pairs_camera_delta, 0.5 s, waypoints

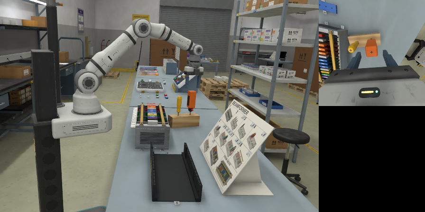R 207 -123 1655, -5 96 26, 93 -4 36, 66. Base. Camera 549, 5 -97 -26

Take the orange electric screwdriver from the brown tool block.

position x=-5 y=+92 z=+19 rotation rx=+0.0 ry=-0.5 rz=-0.1 | base forward=+0 left=+0 turn_left=+0.0
